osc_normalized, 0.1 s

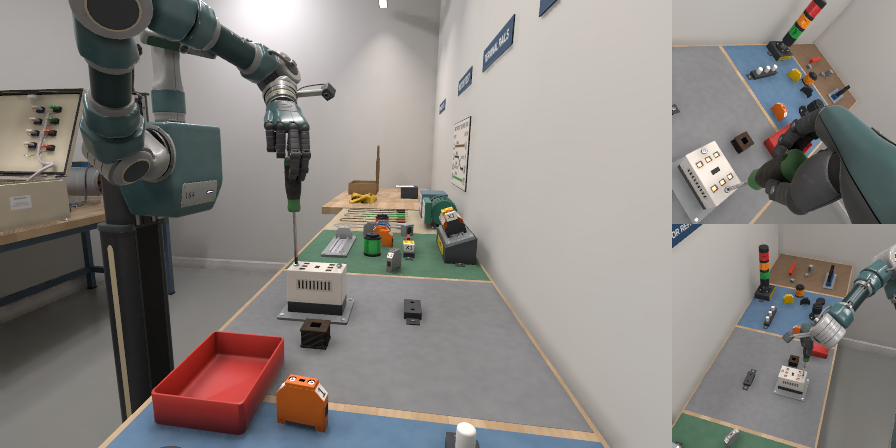R 432 -132 261, 2 -7 -100, 57 -82 6, 24, tips 15 26 125, 23 63 124, 6 66 125, -10 43 56, -22 42 51. Base. Camera 712 -770 302, -30 94 -19, 95 30 0

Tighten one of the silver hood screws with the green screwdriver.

[0.003, -0.001, 0.007, -0.004, -0.016, -0.278, 0.81, 0.000, 0.000, 0.000, 0.000, 0.000, 0.000, 0.000, 0.000, 0.000, 0.000, 0.000, 0.000, 0.000, 0.000, 0.000, 0.000, 0.000, 0.000]
